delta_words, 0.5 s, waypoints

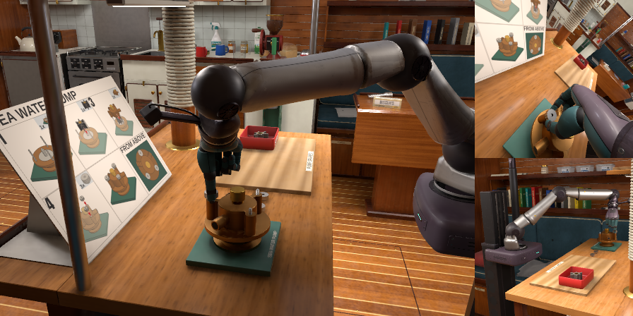R -46 320 665, -1 100 0, -3 0 100, 11, tips 14 29 125, 15 64 125, 7 45 63, -10 42 56, -22 41 51. Base. Camera 432, 0 36 93, 100 -1 0

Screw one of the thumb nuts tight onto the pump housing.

R right 1 up 4 away 1 ccw 52 open 7t501496500i500505500m500500501r500500500l501499501 B500500500
